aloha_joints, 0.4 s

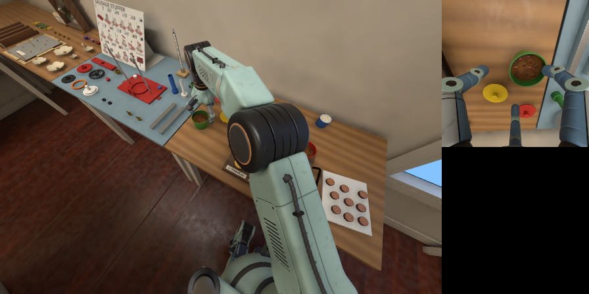R joints -53 50 48 -9 73 -5, 399 533 104, 3 4 -100, 51 86 5, 101, tips 0 -58 146, 50 29 147, -50 29 147. Torso joints 203. Base. Camera 33 243 613, 42 24 -88, 50 -87 0
[-0.918, 0.865, 0.846, -0.150, 1.271, -0.088, 0.71, 0.000, -0.058, 0.146, 0.050, 0.029, 0.147, -0.050, 0.029, 0.147, 0.203, 0.000, 0.000, 0.000]

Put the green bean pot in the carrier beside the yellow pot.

[-0.949, 0.970, 0.682, -0.150, 1.328, -0.068, 0.71, 0.000, -0.059, 0.146, 0.050, 0.029, 0.147, -0.051, 0.029, 0.147, 0.203, 0.000, 0.000, 0.000]
